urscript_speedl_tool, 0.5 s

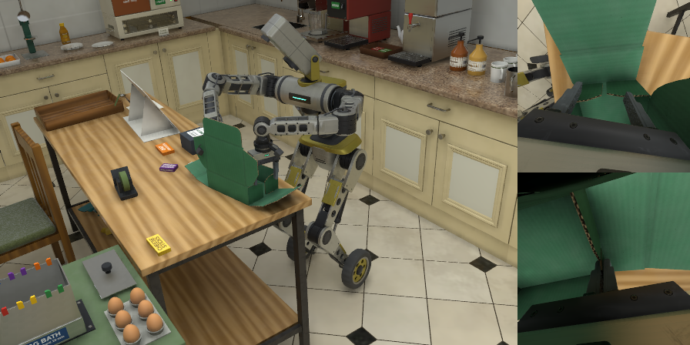R -208 936 1845, 15 98 15, -71 0 71, 2. L -49 896 1654, -2 100 -1, -90 -3 -45, 76. Base. Camera 1781, -4 46 88, 100 8 0

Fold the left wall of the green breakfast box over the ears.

speedl(in_tool([0.013, 0.001, 0.022, 0.00, -0.01, 0.00]), a=5) # right
rq_move(247) # right
speedl(in_tool([0.000, 0.000, 0.000, 0.00, 0.00, 0.00]), a=5) # left
rq_move(79) # left
set_base([0.000, 0.000, 0.000])
